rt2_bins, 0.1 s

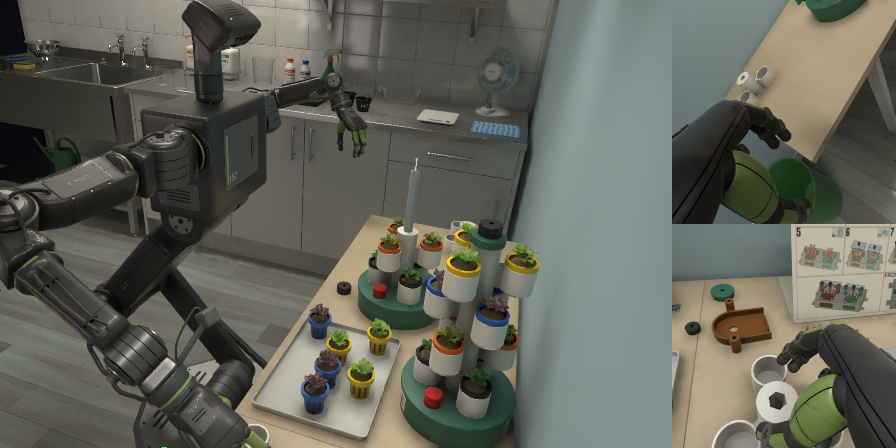R 394 -543 99, 27 45 -85, 87 -50 0, 62, tips 15 8 125, 24 85 126, 7 85 125, -10 40 66, -21 39 59. L 203 537 213, 0 0 -100, -86 50 0, 62, tips 15 -9 125, 24 -85 125, 6 -85 125, -10 -40 66, -21 -39 59. Base. Camera 649 -1027 734, -26 86 -44, 95 32 6

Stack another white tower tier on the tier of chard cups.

0 128 128 123 128 128 128 90 128 128 128 128 128 128 128 128 128 128 128 128 128 128 128 128 128 128 128 128 128 91 128 128 128 128 128 128 128 128 128 128 128 128 128 128 128 128 128 128
